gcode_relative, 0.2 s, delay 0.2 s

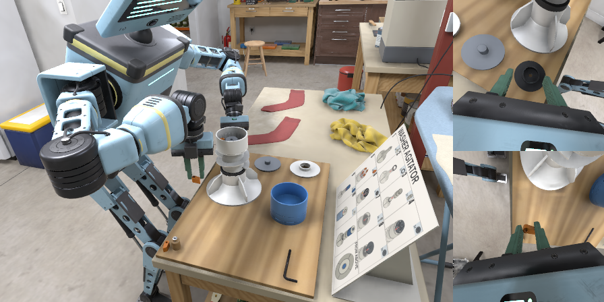R 361 -228 933, 0 -1 -100, 95 31 0, 24. L 371 118 825, 23 -66 -72, -95 -33 0, 62. Camera 697 -890 1443, -29 81 -51, 95 31 -5

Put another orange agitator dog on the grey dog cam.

T1 G91 G1 X18.7 Y36.4 Z33.2 A-0.2 B-0.5 C-0.5 S19.1
